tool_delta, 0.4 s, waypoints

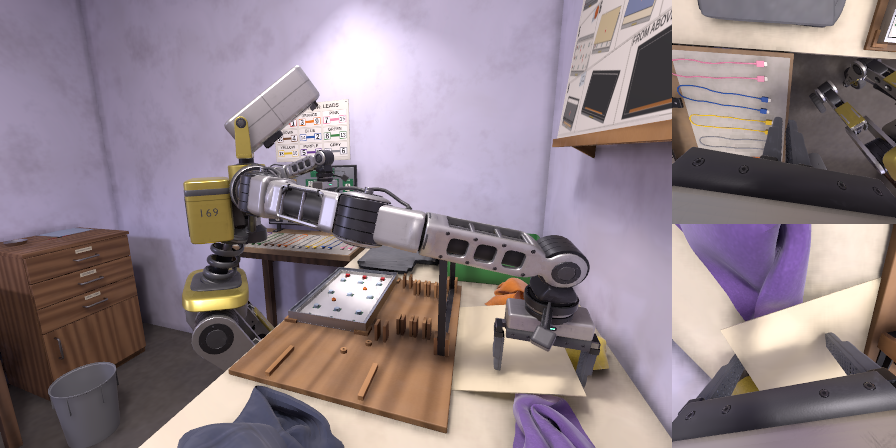R 327 363 493, 6 98 19, -92 -2 39, 110. L -47 207 1295, 0 100 0, -53 0 -85, 7. Base. Camera 401, -1 20 98, 100 4 0

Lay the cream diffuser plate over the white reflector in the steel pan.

R495510475500500500499 L500500500500500500501 B500500500
